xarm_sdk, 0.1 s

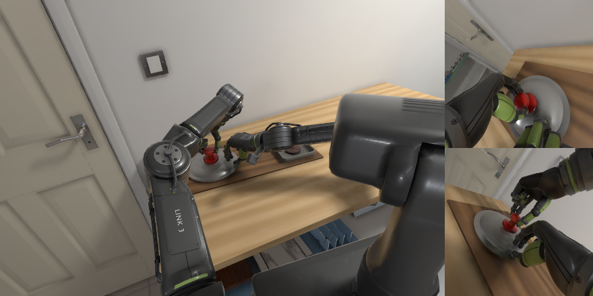R 585 44 38, 36 24 -90, 73 53 43, 11, tips 16 34 124, 24 60 125, 6 60 125, -10 41 66, -22 39 59. L 621 116 78, -1 0 -100, -52 -85 1, 33, tips 16 -23 124, 23 -71 125, 6 -70 125, -10 -41 64, -21 -39 57. Base. Camera -75 172 531, 83 -12 -55, -23 -96 -14
right.set_servo_cartesian([584.9, 44.0, 37.7, 154.5, 0.9, 125.7])
right.set_gripper_position(96)
right.move_thumb(15.5, 34.5, 124.2)
right.move_index(24.0, 60.3, 125.1)
right.move_middle(6.2, 60.4, 125.5)
right.move_ring(-9.8, 40.7, 66.2)
right.move_little(-21.7, 38.8, 59.1)
left.set_servo_cartesian([620.6, 115.7, 78.0, 179.7, 0.3, -31.6])
left.set_gripper_position(289)
left.move_thumb(15.7, -22.8, 124.3)
left.move_index(23.3, -70.7, 125.3)
left.move_middle(6.0, -70.2, 125.5)
left.move_ring(-10.3, -40.5, 64.0)
left.move_little(-21.1, -38.9, 57.2)
base.move(0.0, 0.0, 0.0)

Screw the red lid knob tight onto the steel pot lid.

right.set_servo_cartesian([584.2, 44.3, 27.0, 155.2, 1.0, 125.7])
right.set_gripper_position(253)
right.move_thumb(16.5, 16.5, 126.2)
right.move_index(24.3, 60.1, 125.4)
right.move_middle(6.2, 60.5, 125.4)
right.move_ring(-9.8, 40.7, 66.3)
right.move_little(-21.5, 38.8, 59.2)
left.set_servo_cartesian([621.0, 116.3, 77.0, 179.4, -0.3, -56.1])
left.set_gripper_position(154)
left.move_thumb(15.7, -36.8, 121.3)
left.move_index(22.3, -62.7, 123.3)
left.move_middle(6.0, -60.2, 122.5)
left.move_ring(-10.3, -40.5, 61.0)
left.move_little(-20.1, -39.9, 54.2)
